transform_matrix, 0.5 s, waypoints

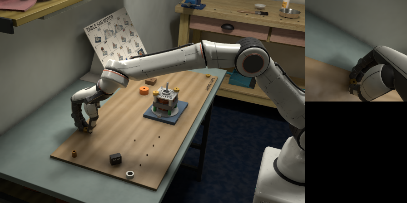R 815 212 35, 2 -1 -100, 96 -27 2, 13, tips 21 49 176, 34 82 179, 9 84 177, -14 58 85, -30 58 76. Base. Camera 213 1103 766, 31 -81 -50, -92 -38 4
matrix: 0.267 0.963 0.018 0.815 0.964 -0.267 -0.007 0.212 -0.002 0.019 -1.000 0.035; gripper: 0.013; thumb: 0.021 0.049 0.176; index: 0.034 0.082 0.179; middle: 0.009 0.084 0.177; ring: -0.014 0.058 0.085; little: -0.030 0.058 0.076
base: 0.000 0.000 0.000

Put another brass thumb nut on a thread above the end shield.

matrix: 0.269 0.963 0.016 0.810 0.963 -0.269 -0.007 0.207 -0.003 0.017 -1.000 0.053; gripper: 0.000; thumb: 0.023 0.061 0.173; index: 0.032 0.074 0.176; middle: 0.008 0.080 0.176; ring: -0.014 0.060 0.080; little: -0.031 0.060 0.072
base: 0.000 0.000 -0.001
